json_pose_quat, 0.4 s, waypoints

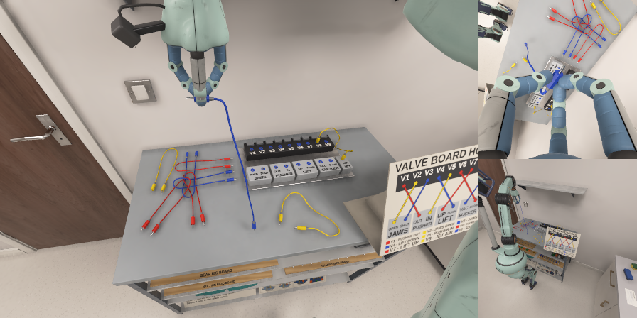R 385 234 1336, 11 7 -99, 99 4 12, 6, tips 0 -15 146, 6 7 143, -6 7 143. Base. Camera 52 202 1523, 67 -7 -74, -10 -99 0
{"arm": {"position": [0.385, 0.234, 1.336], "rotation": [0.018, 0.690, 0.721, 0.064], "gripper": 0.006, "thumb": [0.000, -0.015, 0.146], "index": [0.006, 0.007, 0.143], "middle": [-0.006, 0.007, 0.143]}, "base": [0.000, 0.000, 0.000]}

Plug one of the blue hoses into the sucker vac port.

{"arm": {"gripper": 0.000, "thumb": [0.000, -0.001, 0.138], "index": [-0.006, -0.004, 0.134], "middle": [0.006, -0.003, 0.134]}}
